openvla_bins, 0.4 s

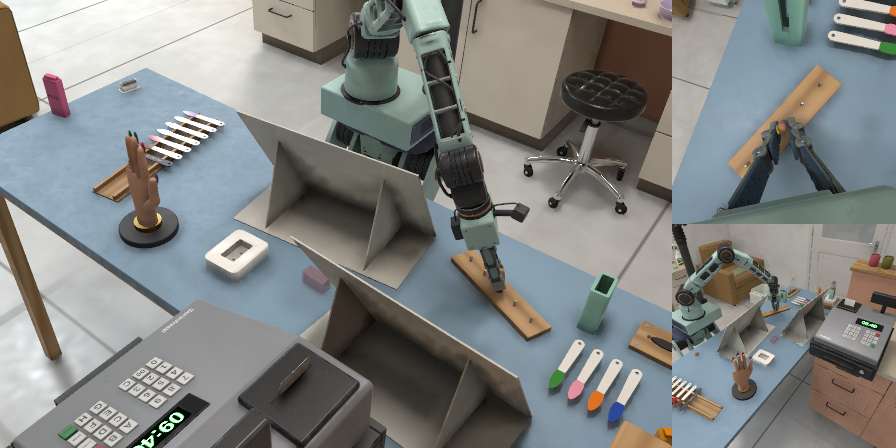R 321 106 1354, 36 74 57, -9 64 -76, 14. Base. Camera 998, 2 -76 -65

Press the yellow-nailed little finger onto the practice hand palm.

128 114 117 128 128 128 12 128 128 128
